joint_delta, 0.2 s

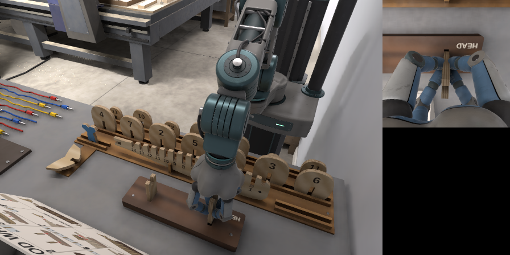R joints 7 -14 25 99 0 56 -43, 622 29 71, 0 0 -100, 64 77 0, 11, tips 0 -15 156, 16 0 155, 0 14 156, -17 0 155. Torso joints 583. Base. Camera 950 130 578, -69 -35 -63, -47 88 3

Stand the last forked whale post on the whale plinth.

R500500500500501500500489t501525484i462499469m503462470r532499479 B500500500
